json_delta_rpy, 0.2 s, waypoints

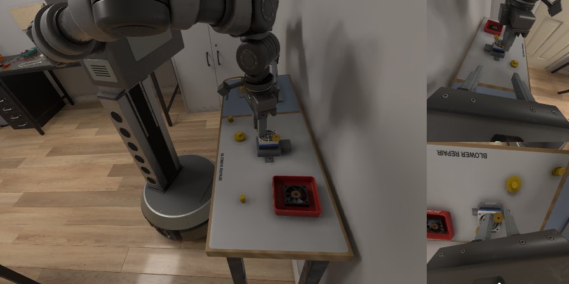R 545 -147 64, 0 0 -100, -60 80 0, 26. L 508 15 116, 30 -79 -53, -94 -35 0, 64. Base. Camera 693 -612 461, -41 63 -66, 89 43 -15

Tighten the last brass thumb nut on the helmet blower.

{"right": {"position": {"x": 0.2, "y": 0.5, "z": 0.0}, "rotation": {"roll": -0.2, "pitch": -0.1, "yaw": 28.8}}, "left": {"position": {"x": -0.1, "y": 0.0, "z": -0.4}, "rotation": {"roll": -0.1, "pitch": 0.0, "yaw": 0.1}}, "base": {"forward": 0.2, "left": 0.0, "turn_left": 0.0}}
